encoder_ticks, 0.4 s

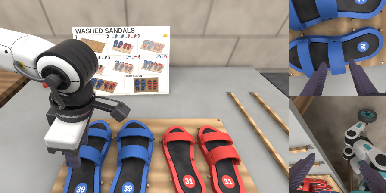R joints 70 114 -77 82 -47 102 -113, 210 -549 103, 7 61 -79, -99 11 0, 103. L joints 121 49 -109 137 -71 94 9, 277 235 88, -6 25 -97, -96 -27 0, 50. Torso joints 279. Base. Camera 151 22 436, 72 20 -66, 26 -96 0
2846,3349,1171,2981,1515,3208,763,103,3419,2605,809,3610,1240,3115,2150,50,279,0,0,2048

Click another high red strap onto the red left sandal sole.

2846,3349,1171,2982,1515,3207,764,103,3463,2628,852,3584,1307,3162,2122,50,279,0,0,2048
